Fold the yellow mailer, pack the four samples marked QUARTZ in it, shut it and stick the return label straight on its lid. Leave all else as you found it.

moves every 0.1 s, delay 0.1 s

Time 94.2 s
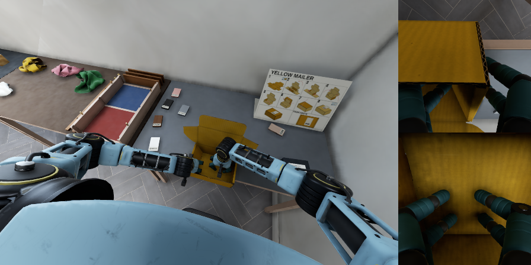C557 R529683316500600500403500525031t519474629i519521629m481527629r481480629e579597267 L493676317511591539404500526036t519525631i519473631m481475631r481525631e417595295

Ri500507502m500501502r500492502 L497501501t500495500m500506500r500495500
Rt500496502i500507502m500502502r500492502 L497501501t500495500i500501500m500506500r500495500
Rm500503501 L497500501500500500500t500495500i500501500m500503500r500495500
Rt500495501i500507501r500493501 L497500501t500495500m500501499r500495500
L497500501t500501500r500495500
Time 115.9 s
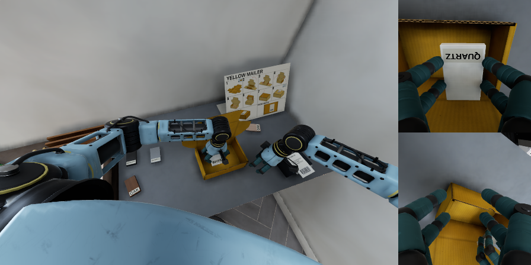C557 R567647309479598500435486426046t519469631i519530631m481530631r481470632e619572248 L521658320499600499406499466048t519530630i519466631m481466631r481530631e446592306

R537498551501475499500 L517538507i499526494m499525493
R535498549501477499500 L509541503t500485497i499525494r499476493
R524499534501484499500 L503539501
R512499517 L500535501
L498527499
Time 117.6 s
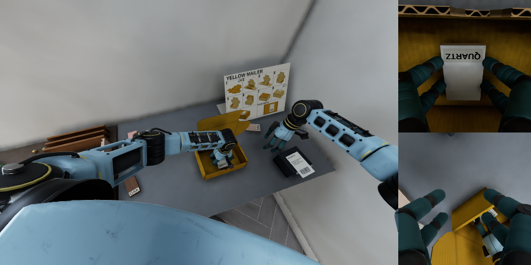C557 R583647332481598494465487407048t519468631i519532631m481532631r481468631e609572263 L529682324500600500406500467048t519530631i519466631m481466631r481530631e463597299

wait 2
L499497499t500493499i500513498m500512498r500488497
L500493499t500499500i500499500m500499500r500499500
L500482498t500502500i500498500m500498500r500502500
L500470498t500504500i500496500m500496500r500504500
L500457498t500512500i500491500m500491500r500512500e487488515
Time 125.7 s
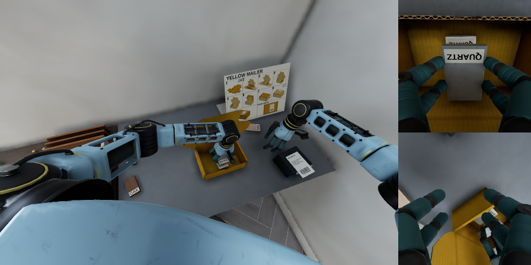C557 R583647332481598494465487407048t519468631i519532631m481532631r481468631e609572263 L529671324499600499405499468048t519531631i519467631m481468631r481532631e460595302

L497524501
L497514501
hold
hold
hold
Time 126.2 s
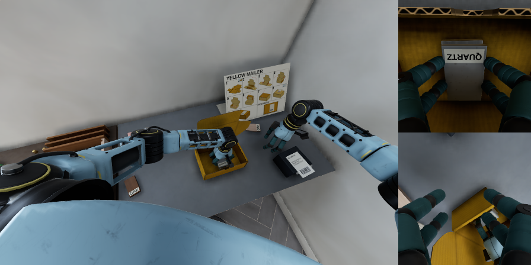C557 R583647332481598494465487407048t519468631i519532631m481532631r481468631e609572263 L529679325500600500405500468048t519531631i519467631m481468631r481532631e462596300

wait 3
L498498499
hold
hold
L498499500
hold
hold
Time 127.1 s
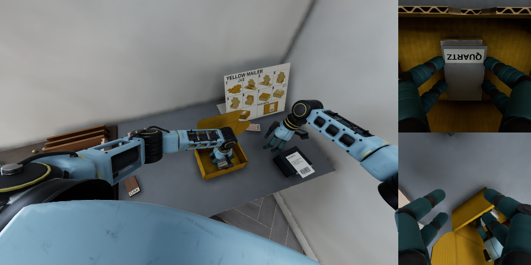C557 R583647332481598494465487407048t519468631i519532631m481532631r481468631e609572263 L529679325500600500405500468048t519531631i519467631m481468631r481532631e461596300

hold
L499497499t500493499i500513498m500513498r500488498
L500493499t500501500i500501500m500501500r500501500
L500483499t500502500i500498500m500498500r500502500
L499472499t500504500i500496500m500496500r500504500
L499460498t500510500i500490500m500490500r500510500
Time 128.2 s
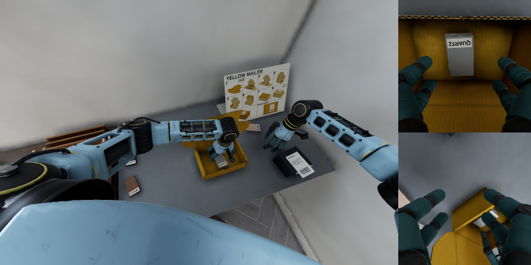C557 R583647332481598493465487407048t519468631i519532631m481532631r481468631e608572263 L526660323501600500405501468085t519551631i519450631m481450632r481550631e451592306

L429496476499501501500
L424500474
L422501474499502501500
L423501475
L423501480e433472478
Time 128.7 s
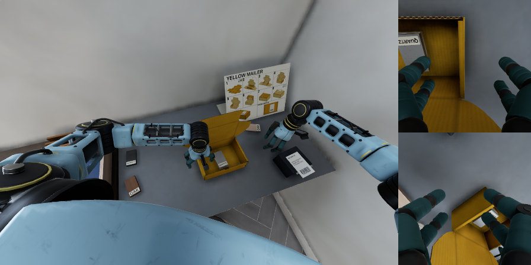C557 R583647332481598493465487407048t519468631i519532631m481532631r481468631e609572263 L495657312501600500405501469087t519552631i519448631m481449631r481551631e416589300

L424501486499501501500
L423501495
L424501504499501501500
L424500514
L425500522500501501500
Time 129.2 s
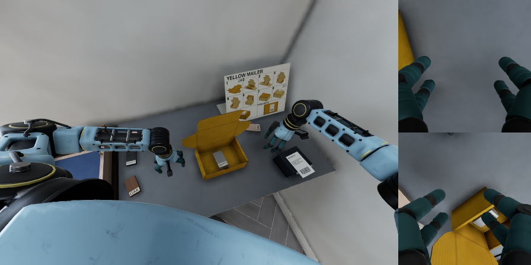C557 R583647332481598493465487407048t519468631i519532631m481532631r481468631e609572263 L463657309501600500404501471087t519552631i519448631m481449631r481551631e392572288

L426500526
L426500528500501501500
L426500528
L426499528500501500500
L426500528
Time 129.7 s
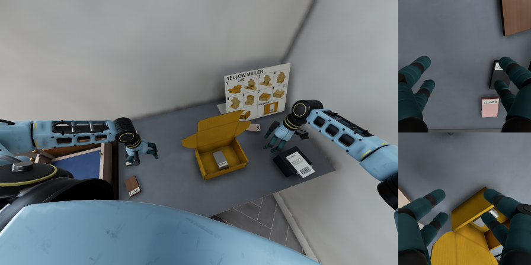C557 R583647332481598493465487407048t519468631i519532631m481532631r481468631e609572263 L434658319500600499404500472087t519552631i519448631m481449631r481551631e384559280

L430499527501501500500
L451499519501501501500
L475499509
hold
hold
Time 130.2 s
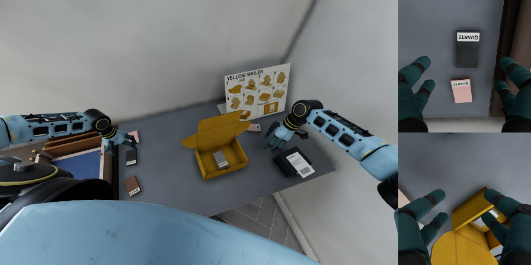C557 R584647332481598493465487407048t519468631i519532631m481532631r481468631e610572263 L408658329501600500404501473087t519552631i519448631m481449631r481551631e383554276

hold
hold
hold
L501499498
L502499498
hold
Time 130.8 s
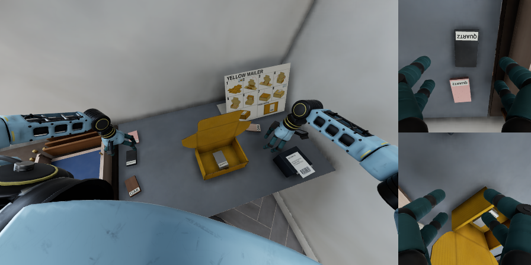C557 R583647332481598493465487407048t519468631i519532631m481532631r481468631e609572263 L409658329500600500404500473087t519552631i519448631m481449631r481551631e382553276

hold
hold
L500522498t500494500i500505500m500504500r500495500
L499543497
L499554497500499500500t500494500r500495500
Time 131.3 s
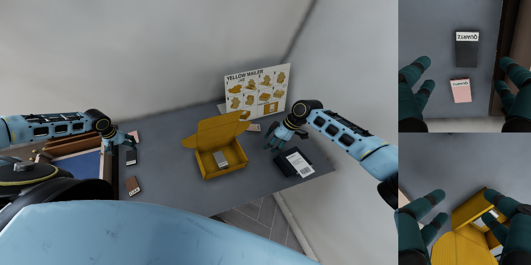C557 R583647332481598494465487407048t519468631i519532631m481532631r481468631e609572263 L409659329500600500404500473085t519551631i519449631m481449631r481551631e382554276

L499549497t500494500i500505500m500504500r500495500
L500537498t500494500i500505500m500504500r500495500
L500527498t500494500i500505500m500504500r500495500
L500519498t500495500i500505500m500504500r500495500
L500515498t500494500i500505500m500504500r500495500
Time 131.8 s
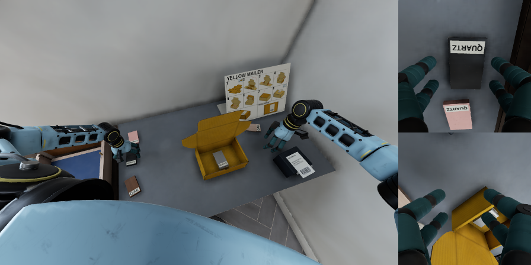C557 R583647332481598493465487407048t519468631i519532631m481532631r481468631e609572263 L408679328500600499404500472067t519540631i519457631m481455631r481543631e387568282

L501509498t500495500i500505500m500504500r500495500
L500504499t500495500i500505500m500504500r500495500
Lt500500501i500505500m500504500r500495500
Lt500501500i500505500m500505500r500495500
Li500505500r500495500
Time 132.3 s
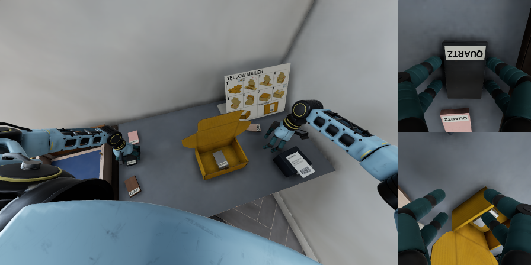C557 R583647332481598493465487407048t519468631i519532631m481532631r481468631e609572263 L408683328500600499404500472055t519535631i519463631m481460631r481537631e388569282

Li500505500m500505500r500495500
Li500505500m500505500r500499500
Li500500499m500505500r500501500
Li500499500m500505500r500501500
Lt500497500i500504499m500504499r500496499
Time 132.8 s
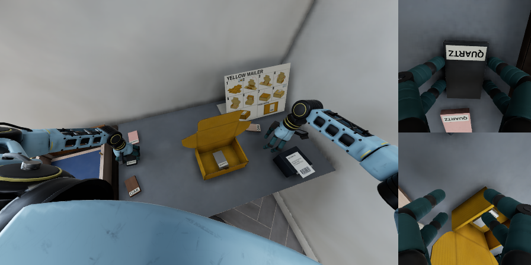C557 R583647332481598493465487407048t519468631i519532631m481532631r481468631e609572263 L408683328500600500404500472053t519536631i519467631m481466632r481535631e388569282

Lt500491499i500514498m500512498r500486498
Lt500485498i500523495m500521495r500477495
Lt500484497i500524494m500524494r500474494
Lm500524493
hold
Lt500486497
hold
L501496499
L501484499
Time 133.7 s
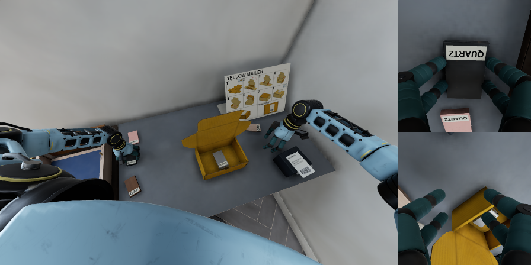C557 R583647332481598493465487407048t519468631i519532631m481532631r481468631e609572263 L408683328500600500404500472048t519533631i519469631m481468631r481533631e388569282

L501469499
L501452498
L503443497
L510443495
L521450491
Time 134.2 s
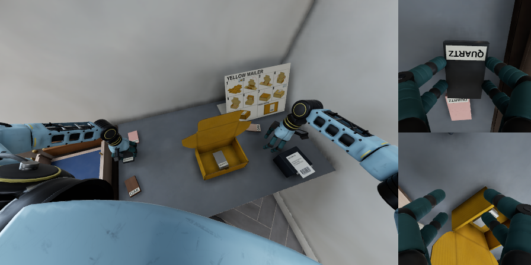C557 R583647332481598493465487407048t519468631i519532631m481532631r481468631e609572263 L409669328500600500404500472048t519533631i519469631m481468631r481533631e384560279

L538464485
L554478478499499500500
L566490474
L573496471
L576498471500499499500e514530521
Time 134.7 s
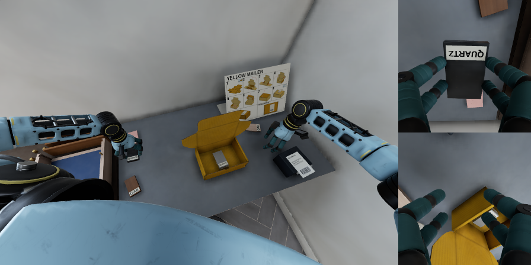C557 R583647332481598493465487407048t519468631i519532631m481532631r481468631e609572263 L425655322499600500404499472048t519533631i519469631m481468631r481533631e383555277

L577499470e520534526
L576499472500499499500
L576499473
L576499480500499500500
L576499488500499499500
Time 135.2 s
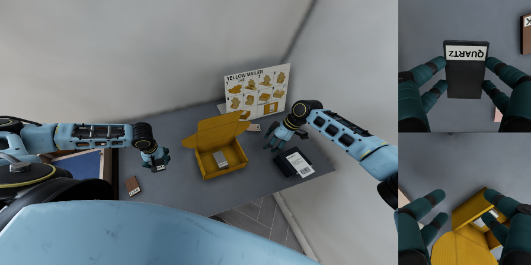C557 R583647332481598493465487407048t519468631i519532631m481532631r481468631e609572263 L461655309500600499405500470048t519533631i519469631m481468631r481533631e395574290

L577499499
L577499507500499499500
L577499515
L577499520e573520525
L577499523501499499500e575512521
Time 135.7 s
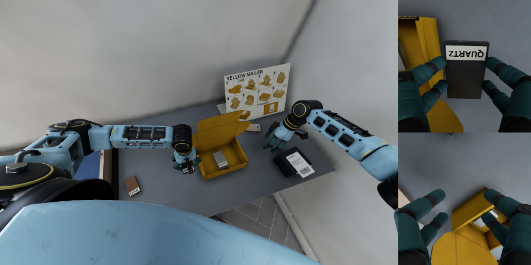C557 R583647332481598494465487407048t519468631i519532631m481532631r481468631e609572263 L490655311500600499405499469048t519533631i519469631m481468631r481533631e416588300

L575500523
L567507522
L557516519
L543528516
L530536512
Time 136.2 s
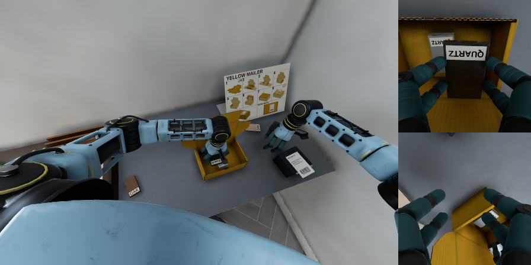C557 R583647332481598494465487407048t519468631i519532631m481532631r481468631e609572263 L523659321499600499405499468048t519533631i519469631m481468631r481533631e451592305

L517539508
L507538505
L500531502
L497522500
L497512500
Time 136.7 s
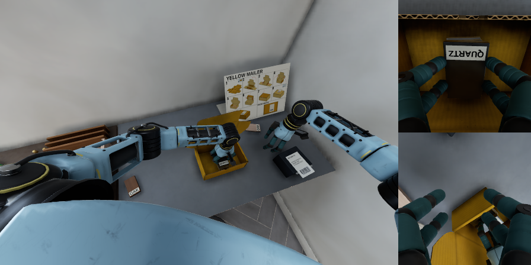C557 R583647332481598494465487407048t519468631i519532631m481532631r481468631e609572263 L530673324500600499405500468048t519533631i519469631m481468631r481533631e460595302

hold
hold
hold
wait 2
L498499500
L497499500
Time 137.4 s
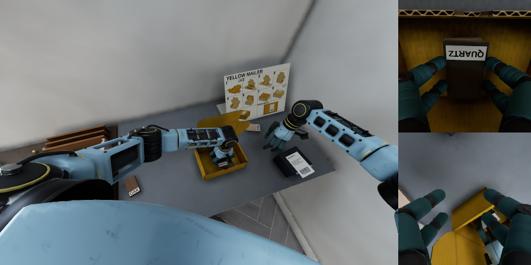C557 R583647332481598494465487407048t519468631i519532631m481532631r481468631e609572263 L529676325500600500405500468048t519533631i519469631m481468631r481533631e461596301

hold
hold
hold
L499497499t500489498i500519495m500519495r500480495
L500493499t500496500i500508499m500507499r500492499
L500483499t500501500i500499500m500499500r500501500
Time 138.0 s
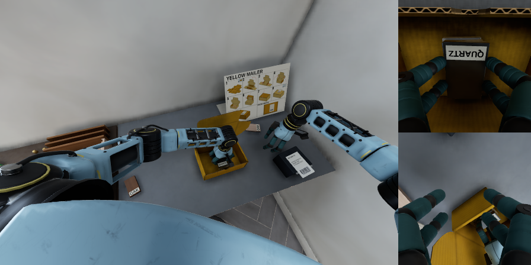C557 R583647332481598494465487407048t519468631i519532631m481532631r481468631e609572263 L529676325500600500405500468048t519534631i519469631m481468631r481533631e460596301

L499472499t500503500i500497500m500497500r500503500
L497461497t500505500i500495500m500495500r500505500
L492456495t500516500i500483500m500483500r500516500e483488514
L478461491t500515500i500482500m500482500r500517500
L462472486499499500500t500511500m500487500r500513500
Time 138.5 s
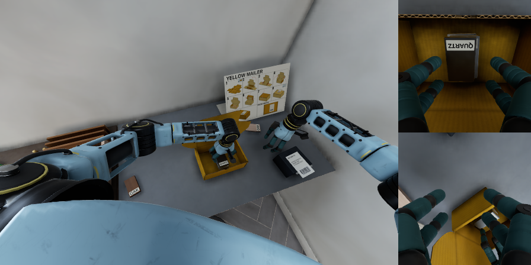C557 R583647332481598494465487407048t519468631i519532631m481532631r481468631e609572263 L528662324501600501405501468070t519545631i519459631m481458632r481542631e456593304

L444485480
L431494476499499501500
L424499474i500499500
L422500474499499501500
L422501475499499501500
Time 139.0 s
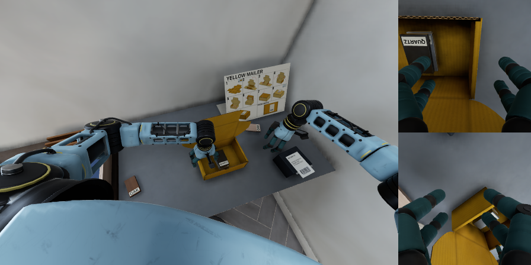C557 R583647332481598493465487407048t519468631i519532631m481532631r481468631e609572263 L500657314501600500406501467087t519551631i519448631m481449631r481551631e425591302

L423501479
L425501488500499501500
L427501500
L429501514499498501500
L432500527
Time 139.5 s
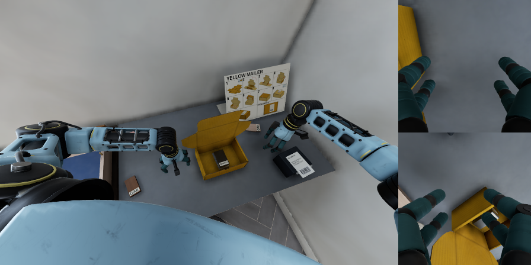C557 R583647332481598493465487407048t519468631i519532631m481532631r481468631e609572263 L472657310501600501406501466087t519552631i519448631m481449631r481551631e402582294

L435500538
L437500546500499501500
L437500549
L437500550
L437500549501499500500
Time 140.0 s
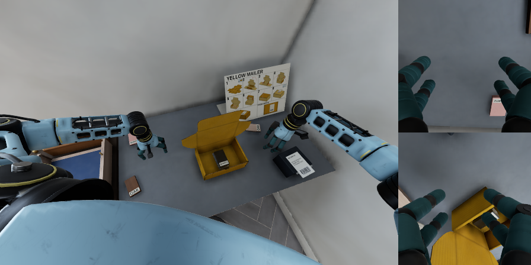C557 R583647332481598493465487407048t519468631i519532631m481532631r481468631e609572263 L444658327501600499407500464087t519552631i519448631m481449631r481551631e390568286

L438499549
L438499549501498501500
L438499550e507502511
L438500549
L442500546
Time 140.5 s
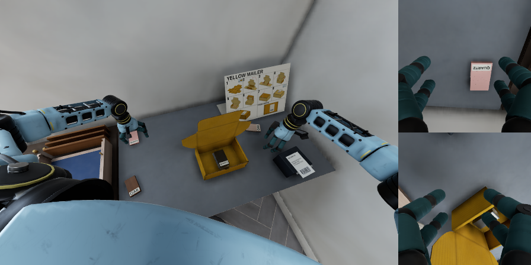C557 R583647332481598494465487407048t519468631i519532631m481532631r481468631e609572263 L416658348501600499407500462087t519552631i519448631m481449631r481551631e389565286

L459499531
L480499515
hold
hold
hold
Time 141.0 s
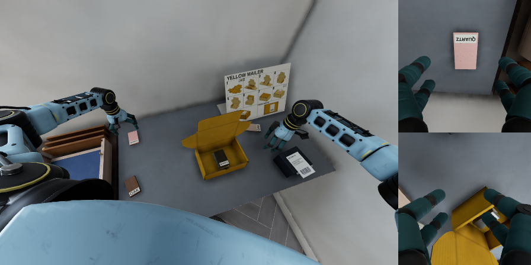C557 R583647332481598494465487407048t519468631i519532631m481532631r481468631e609572263 L403658359500600500407500462087t519552631i519448631m481449631r481551631e393568291

hold
hold
hold
L503499499
hold
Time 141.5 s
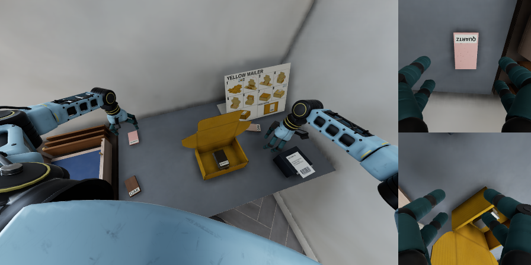C557 R583647332481598493465487407048t519468631i519532631m481532631r481468631e609572263 L403658359500600500407500462087t519552631i519448631m481449631r481551631e393568291

hold
hold
hold
L499522498t500495500i500505500m500504500r500496500
L498542497
L498554497t500495500i500505500r500496500
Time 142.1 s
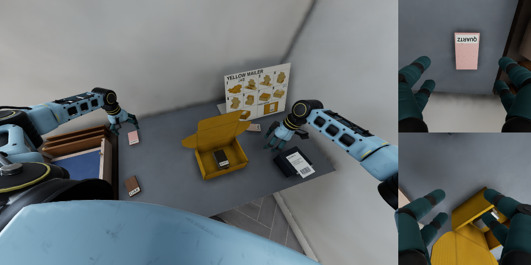C557 R583647332481598494465487407048t519468631i519532631m481532631r481468631e609572263 L404661359500600500407500462083t519549631i519450631m481450631r481550631e395571292

L498549498500499500500t500495500i500505500m500504500r500496500
L499538498t500495500i500505500m500504500r500496500
L500528498t500495500i500505500m500504500r500496500
L500520498t500495500i500505500m500504500r500496500
L501515498t500495500i500505500m500504500r500496500
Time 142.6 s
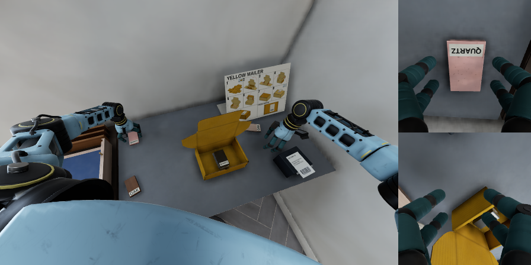C557 R583647332481598493465487407048t519468631i519532631m481532631r481468631e609572263 L403680358501600499408500462069t519542631i519457631m481456631r481545631e404581295

Lt500495500i500505500m500504500r500496500
L501504499t500495500i500505500m500504500r500495500
L500500499t500495500i500505500m500504500
Lt500495500i500505500m500504500r500495500
Lt500501500i500505500m500504500r500495500
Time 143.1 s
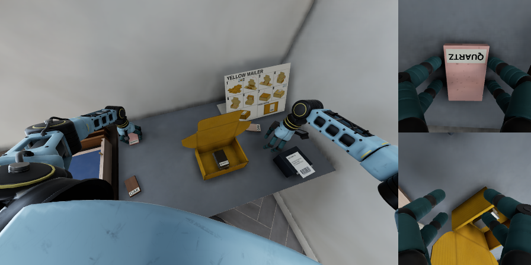C557 R583647332481598493465487407048t519468631i519532631m481532631r481468631e609572263 L403683358500600499408500461056t519536631i519463631m481460631r481540631e406583296

Lt500502500i500505500m500505500r500495500
Li500500499m500505500r500495500
Li500499500m500505500r500495500
Lm500505500r500500499
Lt500497500i500504500m500504499r500496499
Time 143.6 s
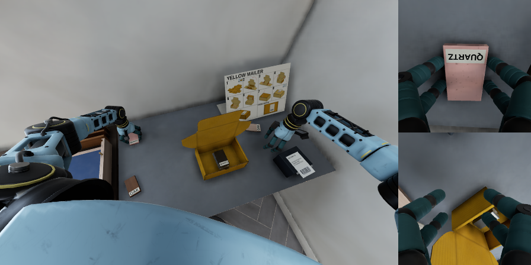C557 R583647332481598493465487407048t519468631i519532631m481532631r481468631e609572263 L403683358500600500408500462054t519536631i519466631m481466631r481534631e406583296

Lt500491499i500514498m500513498r500487498
Lt500485497i500522495m500521494r500477495
L500498498t500485497i500524494m500525493r500475494
hold
hold
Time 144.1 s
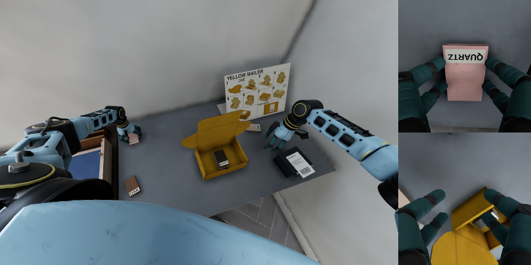C557 R583647332481598493465487407048t519468631i519532631m481532631r481468631e609572263 L403683358500600500408500462048t519533631i519468631m481468631r481533631e406583296

hold
L501484498
L501468498
L501450498
L502440497
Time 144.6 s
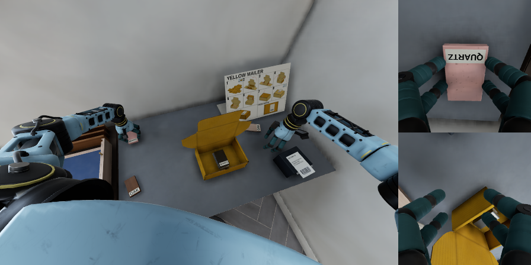C557 R583647332481598493465487407048t519468631i519532631m481532631r481468631e609572262 L403677358500600500408500462048t519533631i519469631m481468631r481533631e402580295

L509441492
L518448485
L533464473
L546478463499501499500
L556490454
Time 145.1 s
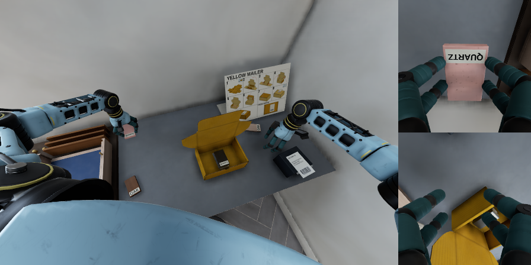C557 R583647332481598493465487407048t519468631i519532631m481532631r481468631e609572263 L410656353500600500408500461048t519533631i519469631m481468631r481533631e391566288

L561495450e494492493
L564498448500501500500e498497498
L565499447
L565499446499502499500
L565499447
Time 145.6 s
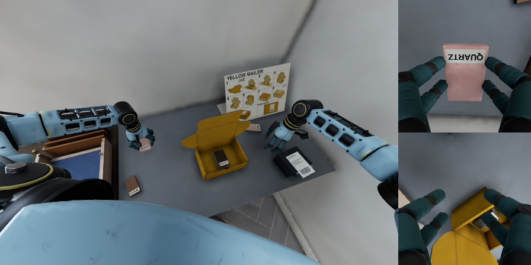C557 R583647332481598493465487407048t519468631i519532631m481532631r481468631e609572263 L436655332499600500407499463048t519533631i519469631m481468631r481533631e388563285

L566499447499502499500
L565499449
L566499456
L567499465500501499500
L570499478e547537526
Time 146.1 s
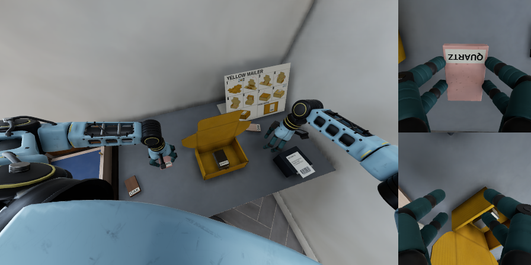C557 R583647332481598493465487407048t519468631i519532631m481532631r481468631e609572263 L464655312500600500406500465048t519533631i519469631m481468631r481533631e394573290

L572499490e556535528
L574499505500501500500
L575499514500502500500
L577498521
L577499523
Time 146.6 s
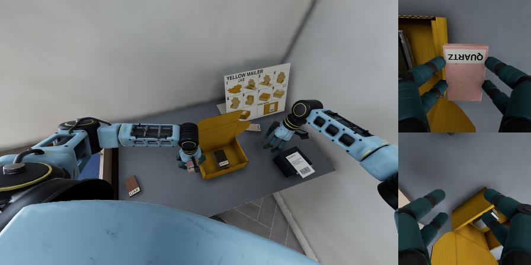C557 R583647332481598493465487407048t519468631i519532631m481532631r481468631e609572263 L496655312499600499406499466048t519533631i519469631m481468631r481533631e418588301

L572503523501501499500
L565509521
L554520518
L542530515
L526536511
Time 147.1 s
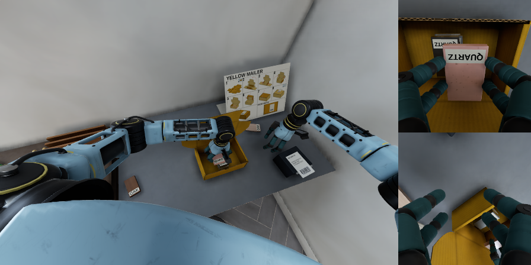C557 R583647332481598494465487407048t519468631i519532631m481532631r481468631e609572263 L524659321499600499406499467048t519533631i519469631m481468631r481533631e448592306

L512536507501501498500
L503530504
L498522502
hold
L498505500
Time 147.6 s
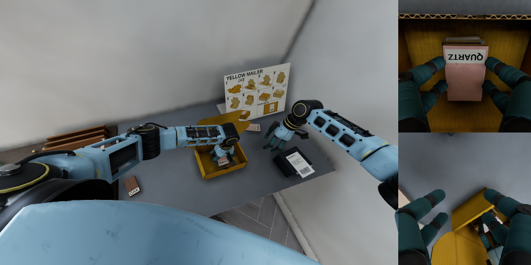C557 R583647332481598494465487407048t519468631i519532631m481532631r481468631e609572263 L529672324500600499405500468048t519533631i519469631m481468631r481533631e459595302

hold
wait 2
L498499499
hold
Lt500493499i500512498m500512498r500487498
L499497499t500499500i500499500m500499500r500499500
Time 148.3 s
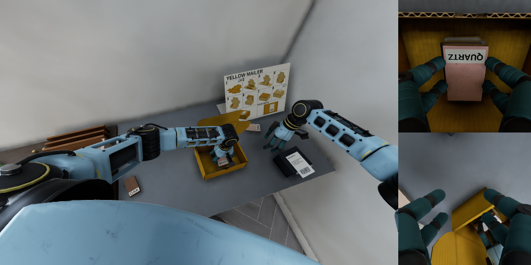C557 R583647332481598494465487407048t519468631i519532631m481532631r481468631e609572263 L529673324501600500405500468049t519533631i519468631m481468631r481533631e459595302

L499491499t500502500i500498500m500498500r500502500
L499483499t500504500i500496500m500496500r500504500e498493507
L499473497t500511500i500490500m500490500r500511500
L498464496500502501500t500512500i500487500m500487500r500513500
L494462493500507501500t500509500i500490500m500490500r500510500
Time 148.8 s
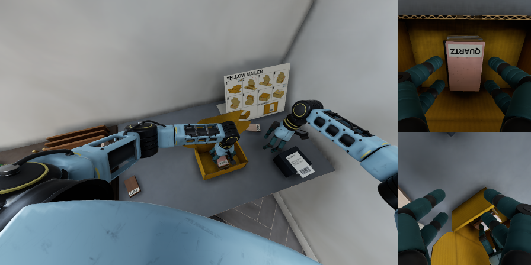C557 R583647332481598493465487407048t519468631i519532631m481532631r481468631e609572263 L529667324501600500405501468063t519540631i519461631m481461631r481539631e458594303

L487467490500514500500r500505500
L479475486500522500500t500501500
L473484482500529500500
L469489480499533501500
L467492479499535501500
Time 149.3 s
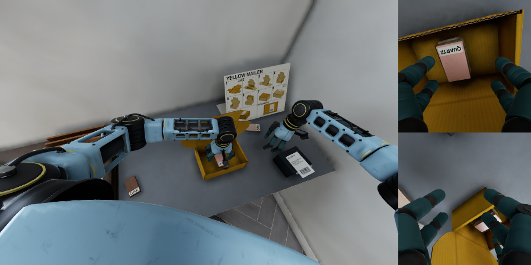C557 R583647332481598493465487407048t519468631i519532631m481532631r481468631e609572263 L523656319501600501400501495076t519547631i519454631m481454631r481546631e448590307

L472493483499530501500
L482496489500519501500
hold
hold
hold
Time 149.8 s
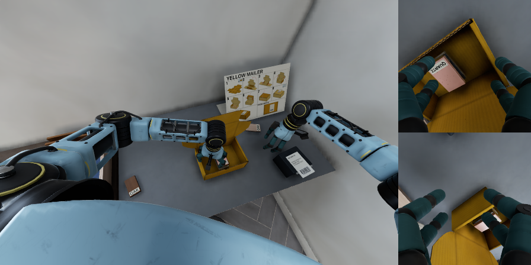C557 R583647332481598493465487407048t519468631i519532631m481532631r481468631e609572263 L514653314500600501404500527076t519547631i519454631m481454631r481546631e439588308

hold
hold
L498500499
L498501499
hold
L498500499
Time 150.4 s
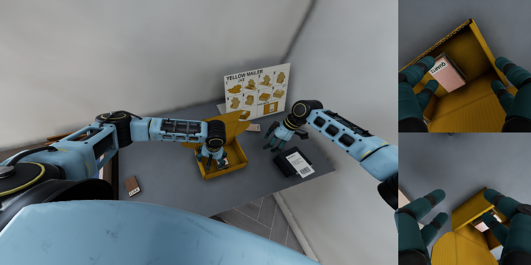C557 R583647332481598494465487407048t519468631i519532631m481532631r481468631e609572263 L514654314500600500404500527076t519547631i519454631m481454631r481546631e439588308

hold
hold
hold
B500499501
B500494508
